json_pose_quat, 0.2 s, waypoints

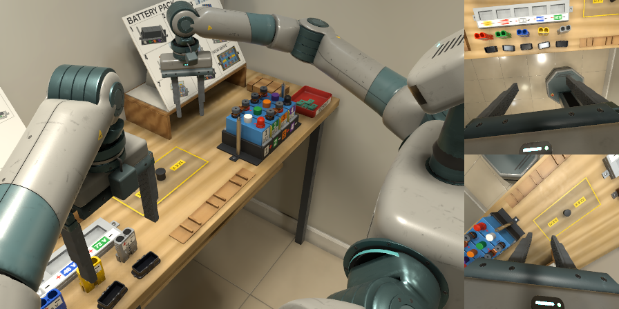R 698 -217 176, -1 -1 -100, 78 63 -1, 50. L 451 288 291, 0 0 -100, 0 -100 0, 128. Base. Camera 81 565 803, 41 -67 -62, -85 -53 0
{"right": {"position": [0.698, -0.217, 0.176], "rotation": [0.003, -0.430, -0.903, 0.004], "gripper": 0.050}, "left": {"position": [0.451, 0.288, 0.291], "rotation": [0.000, 1.000, 0.000, -0.001], "gripper": 0.128}, "base": [0.000, 0.000, 0.000]}

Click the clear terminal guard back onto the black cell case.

{"right": {"position": [0.714, -0.148, 0.175], "rotation": [0.004, -0.296, -0.955, 0.001]}}
